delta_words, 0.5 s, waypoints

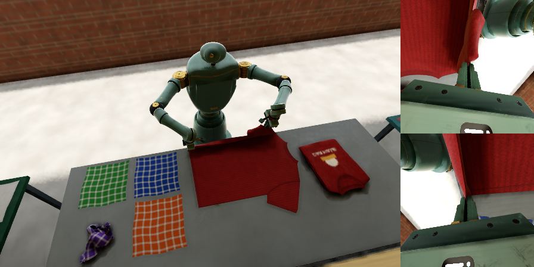R -114 1091 752, -7 97 25, 19 26 -95, 4. L 395 993 842, -5 96 26, -19 -27 94, 4. Base. Camera 1955, -3 78 62, 100 4 0

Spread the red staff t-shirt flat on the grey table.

R right 0 tipaway 0 close 2 L right 0 tipaway 0 close 2 B500500500
